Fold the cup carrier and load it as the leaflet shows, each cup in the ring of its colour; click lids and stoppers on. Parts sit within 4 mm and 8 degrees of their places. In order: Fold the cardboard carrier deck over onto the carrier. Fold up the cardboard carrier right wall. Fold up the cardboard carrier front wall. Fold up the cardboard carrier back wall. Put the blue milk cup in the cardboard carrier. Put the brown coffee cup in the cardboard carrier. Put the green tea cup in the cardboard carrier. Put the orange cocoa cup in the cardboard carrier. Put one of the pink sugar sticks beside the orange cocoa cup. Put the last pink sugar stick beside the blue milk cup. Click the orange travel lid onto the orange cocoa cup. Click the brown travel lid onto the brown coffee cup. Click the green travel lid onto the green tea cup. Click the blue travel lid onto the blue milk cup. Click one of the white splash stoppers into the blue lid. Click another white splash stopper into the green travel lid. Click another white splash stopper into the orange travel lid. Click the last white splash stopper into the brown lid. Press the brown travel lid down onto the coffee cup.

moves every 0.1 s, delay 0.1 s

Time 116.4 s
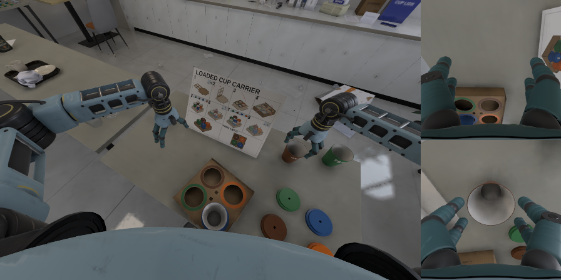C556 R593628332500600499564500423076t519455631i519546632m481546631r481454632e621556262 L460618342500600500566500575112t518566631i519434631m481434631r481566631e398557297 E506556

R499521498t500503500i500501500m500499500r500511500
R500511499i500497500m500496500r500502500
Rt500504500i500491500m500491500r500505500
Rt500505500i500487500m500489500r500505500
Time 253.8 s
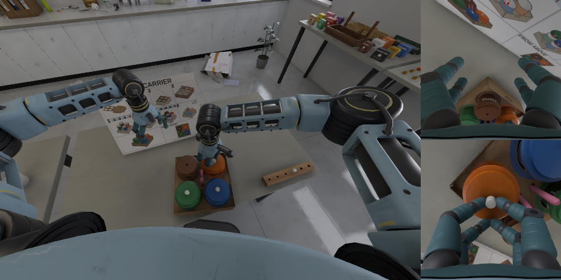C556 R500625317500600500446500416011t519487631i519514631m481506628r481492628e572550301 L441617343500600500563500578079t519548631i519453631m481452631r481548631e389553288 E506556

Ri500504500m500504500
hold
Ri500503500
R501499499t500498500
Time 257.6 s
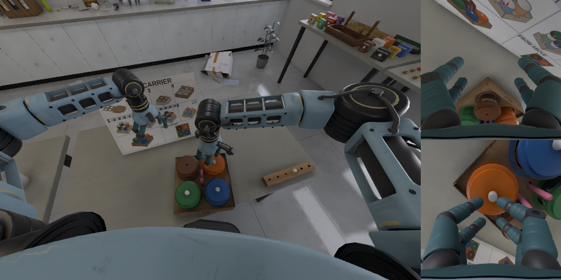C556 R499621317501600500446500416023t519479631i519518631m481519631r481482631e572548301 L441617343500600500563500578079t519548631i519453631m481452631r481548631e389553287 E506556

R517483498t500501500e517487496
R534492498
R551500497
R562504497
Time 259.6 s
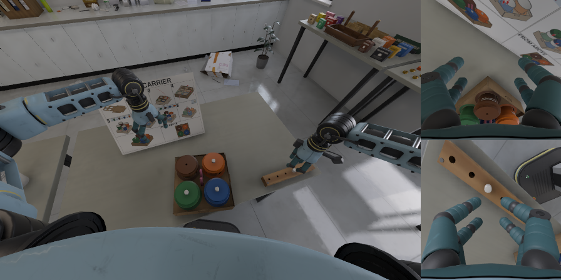C556 R586631314500600500446500416028t519478631i519522631m481522631r481478631e625548254 L441616344500600500563500578079t519548631i519453631m481452631r481548631e389553288 E506556

hold
hold
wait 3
R498499500
hold
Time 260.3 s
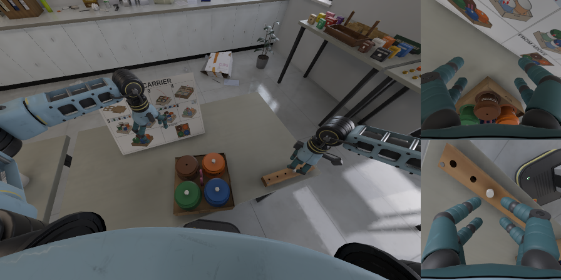C556 R587633314500600500446500416028t519478631i519522631m481522631r481478631e625548254 L441617344500600500563500578079t519548631i519453631m481452631r481548631e389553288 E506556

hold
hold
hold
R499512499
R499524500t500505500i500494500m500494500r500506500
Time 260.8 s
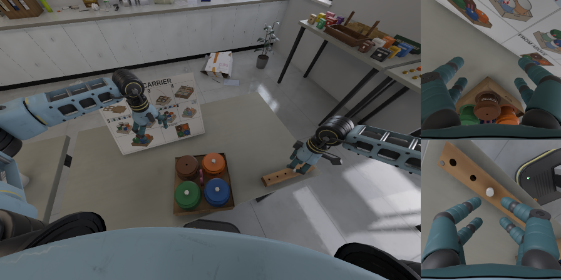C556 R587633314500600500446500416028t519478631i519522631m481522631r481478631e625548255 L441617344500600500563500578079t519548631i519453631m481452631r481548631e389553288 E506556

R500531500i500489500r500510500
R500528500t500505500i500493500m500494500r500505500
R500519500t500505500i500495500m500494500r500505500
Rt500505500i500497500m500495500r500504500
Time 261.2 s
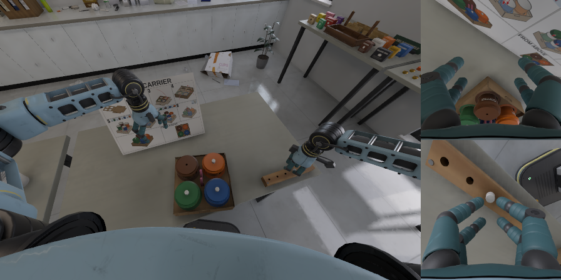C556 R586641315500600500446500416016t519483631i519515631m481517631r481485631e624551258 L441617344500600500563500578079t519548631i519453631m481452631r481548631e389553288 E506556

Rt500504499i500494498m500494498r500507498
Rt500507497i500487495m500489495r500512495
Rt500511495i500481492m500484492r500516492
hold
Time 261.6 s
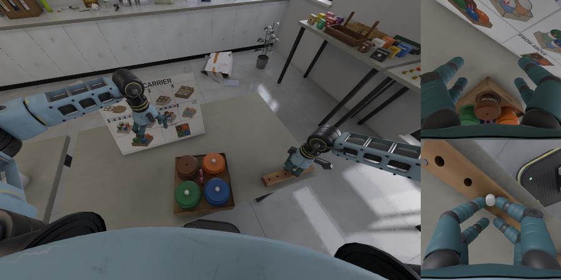C556 R587643315500600500446500416011t519486631i519513631m481510630r481491630e624551259 L441617344500600500563500578079t519548631i519453631m481452631r481548631e389553288 E506556

Rt500511495i500482492m500489495r500511495
hold
Rt500511496
hold
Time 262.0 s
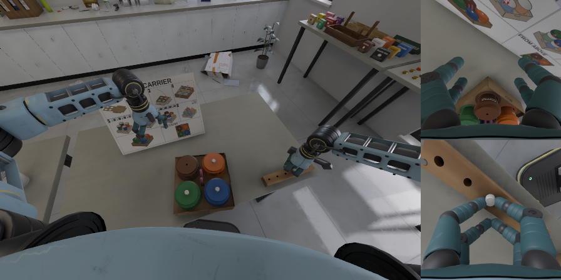C556 R587643315500600500446500416009t519487630i519512631m481506628r481495628e623551259 L441617344500600500563500578079t519548631i519453631m481452631r481548631e389553288 E506556

R500495499
R500486499
R495475499t500509496i500485493m500492496r500508496
R485466499t500505498i500490496m500497499r500502499
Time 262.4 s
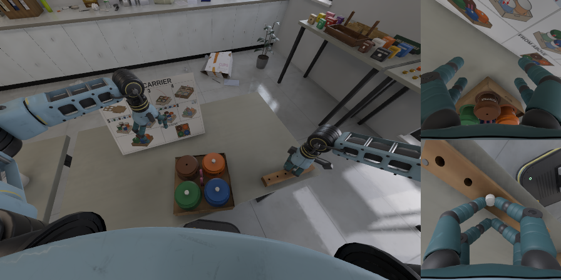C556 R586642315500600500446500416009t519487631i519512631m481507628r481495628e624551258 L441617344500600500563500578079t519548631i519453631m481452631r481548631e389553288 E506556

R469464498i500491497m500498500
R453467498t500506498i500489496m500496499r500504499
R440471499t500508497i500487495m500494497r500506497e487491533
R434475499t500509496i500485493m500492496r500508496e481491540
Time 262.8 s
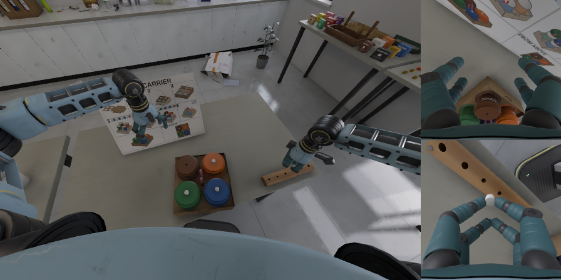C556 R578631315500600500446501416010t519486631i519512631m481507629r481494629e623549259 L441616344500600500563500578079t519548631i519453631m481452631r481548631e389553288 E506556

R431477499t500510496i500484492m500491495r500509495e476490544
R431479498t500511496i500482492m500489495r500511495e470490546
R430480498
R430482498r500510495
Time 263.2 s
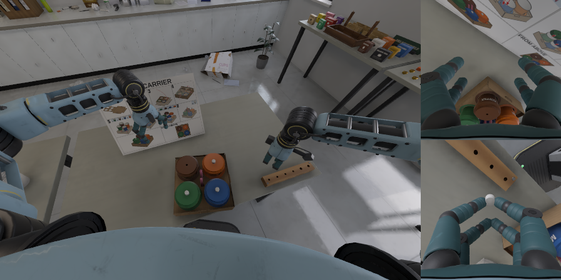C556 R556624314501600500446501416009t519487630i519512631m481506628r481495628e616546272 L441617343500600500563500578079t519548631i519453631m481452631r481548631e389553288 E506556

R429483498
R429485498
R429486498
R429488498
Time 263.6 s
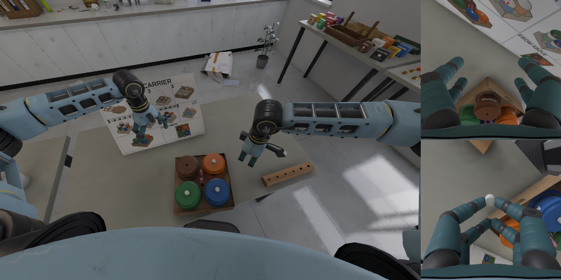C556 R533618314501600500446501416009t519487630i519511631m481506629r481495628e602544288 L441617343500600500563500578079t519548631i519453631m481452631r481548631e389553288 E506556

R429490498e439499530
R429492498e437499525
R429493499e434500520
R429494499
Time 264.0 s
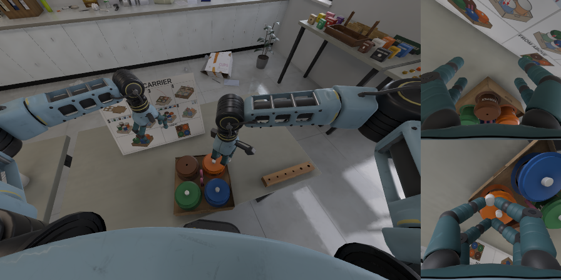C556 R509614313501600500446500416009t519487630i519511631m481506629r481495628e582543298 L441617343500600500563500578079t519548631i519453631m481452631r481548631e389553287 E506556

R429496499
R431499499
R439504499
R452510499
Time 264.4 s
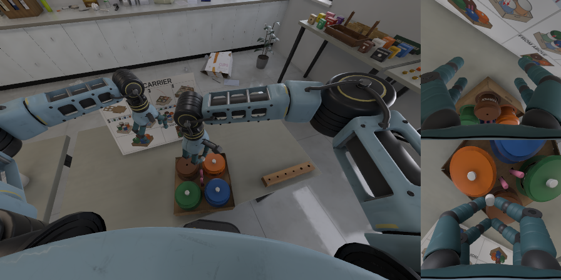C556 R486613313501600499446500416009t519487630i519511631m481506629r481495628e560544302 L441617343500600500563500578079t519548631i519453631m481452631r481548631e389553287 E506556

R469512499
R484509500
hold
R500501500t500507498i500487495m500495498r500505498
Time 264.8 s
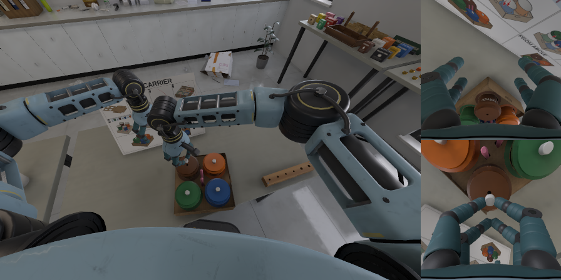C556 R473616313501600499446500416009t519487630i519511631m481506629r481495628e547547301 L441617343500600500563500578079t519548631i519453631m481452631r481548631e390553288 E506556

Rt500504499i500492497m500499500r500501500
hold
Rt500505498m500498499
Rr500502499
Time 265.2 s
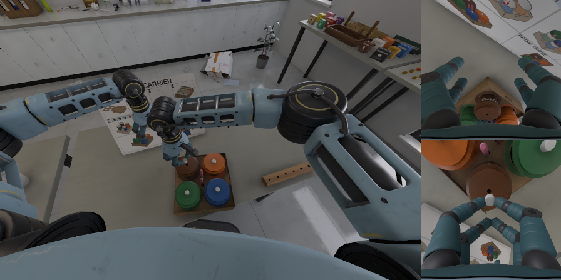C556 R472617313500600500446500416010t519486631i519512631m481507629r481494629e547547301 L441617343500600500563500578079t519548631i519453631m481452631r481548631e389553288 E506556

R502500499
hold
hold
R502499499
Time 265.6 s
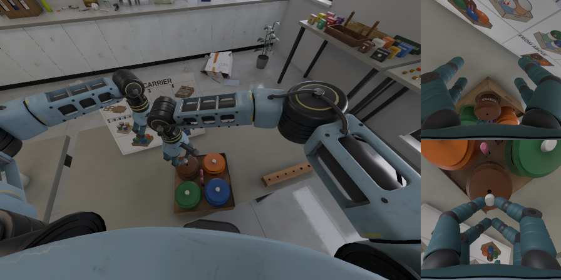C556 R472617313500600500446500416010t519486631i519512631m481507629r481494629e547547301 L441617343500600500563500578079t519548631i519453631m481452631r481548631e389553288 E506556

hold
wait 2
R501506500
R500513501
R500516500
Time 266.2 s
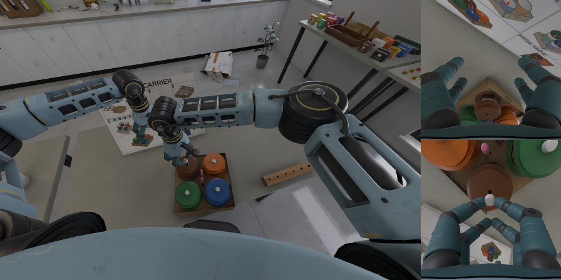C556 R473617313500600500446500416010t519486631i519512631m481507629r481494629e547548301 L441617343500600500563500578079t519548631i519453631m481452631r481548631e389553288 E506556

R501515499
R501512499
R501509499
R501506499
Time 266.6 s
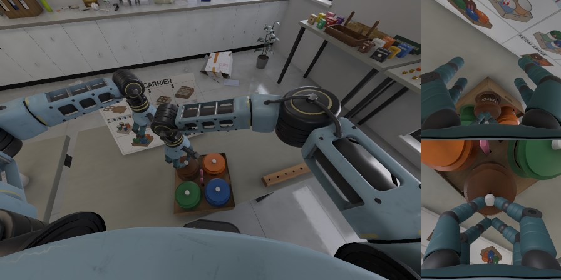C556 R473622314500600500446500416010t519486631i519512631m481507629r481494629e546550300 L441617343500600500563500578079t519548631i519453631m481452631r481548631e389553287 E506556

hold
hold
hold
R501502499
R502505499
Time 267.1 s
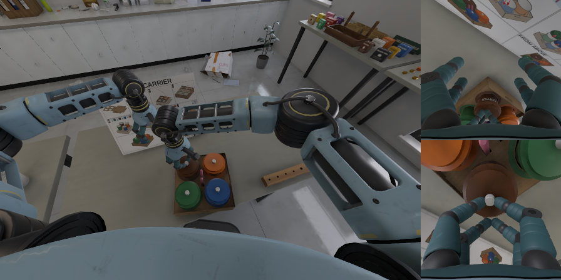C556 R473624314500600500446500416010t519486631i519512631m481507629r481494629e546551300 L441617343500600500563500578079t519548631i519453631m481452631r481548631e389553288 E506556

R502505499
R501503499t500504499i500494498m500498499
R501501499t500501500i500498500m500499500r500501500
Rt500499500i500501500m500501500r500499500
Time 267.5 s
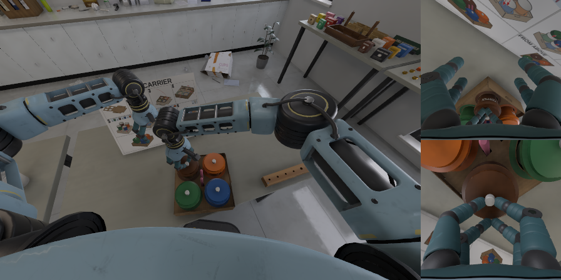C556 R473625314500600500446500416010t519486631i519512631m481508629r481494629e546552300 L441617343500600500563500578079t519548631i519453631m481452631r481548631e389553288 E506556

Rt500497500i500503500m500503500r500497500
Rt500495500i500505500m500505500r500495500
Rt500495500i500507500m500508501r500490501
Rt500497500i500507500m500508501r500491501
Rt500498500i500506500m500506501r500493501
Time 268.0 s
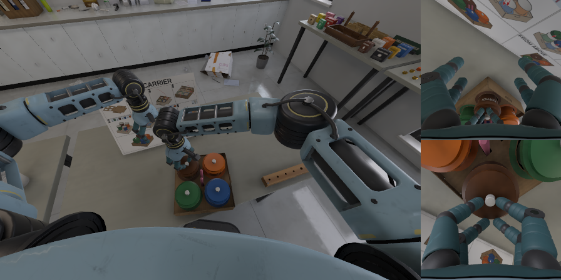C556 R473625314500600500446500416019t519481631i519516631m481512630r481489630e546552300 L441617343500600500563500578079t519548631i519453631m481452631r481548631e389553288 E506556

R501498499i500505500m500504501r500496501
R501492498
R502485498t500501500i500500501
R502485498i500498500r500499500
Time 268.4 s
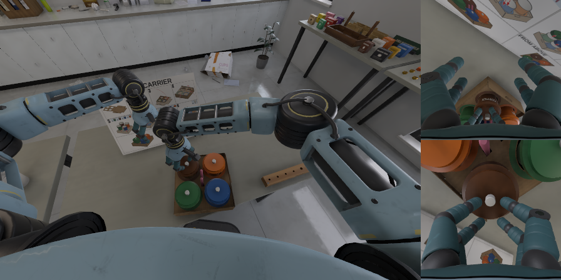C556 R473625314500600500446500416027t519480631i519522631m481518631r481482631e546552300 L441617343500600500563500578079t519548631i519453631m481452631r481548631e389553288 E506556

Ri500497500
hold
hold
Rt500505500i500495500m500495500r500504500
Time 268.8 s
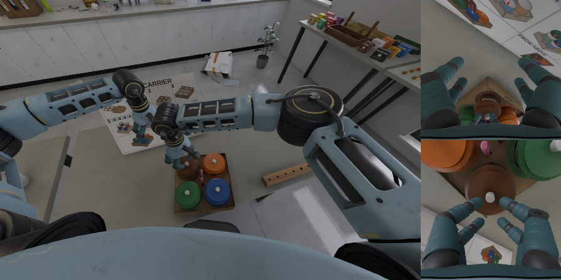C556 R473621313500600500446500416023t519481631i519520631m481518631r481481631e547550301 L441617343500600500563500578079t519548631i519453631m481452631r481548631e389553288 E506556

R501500499i500495500
Rt500505500i500495500m500495500r500504500
Rt500505500i500495500m500495500r500504500
Rt500505500i500495500m500495500r500504500
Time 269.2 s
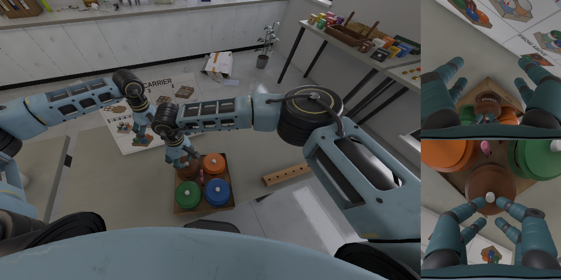C556 R473621313500600500446500416013t519486631i519515631m481514631r481485631e547550301 L441617343500600500563500578079t519548631i519453631m481452631r481548631e389553288 E506556

Rt500505500i500495500m500495500r500504500
Rt500505500i500495500m500495500r500504500
Rt500505500i500495500m500495500r500504500
Rt500504500i500495500m500495500r500504500
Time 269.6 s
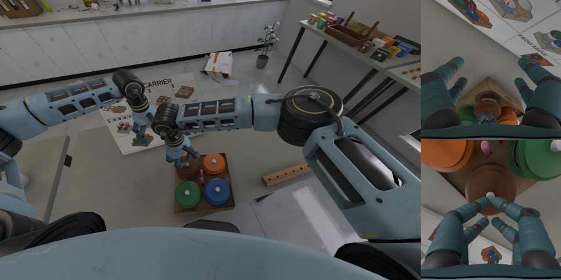C556 R473621313500600500446500416001t519492631i519509631m481508631r481490631e547550301 L441617343500600500563500578079t519548631i519453631m481452631r481548631e389553288 E506556

R501500499t500503500i500496500r500504500
R501501499r500505500
R501505499t500504498i500494497m500495498r500505498
R501508499t500505498i500492497m500493497r500505498
R501511499i500493497
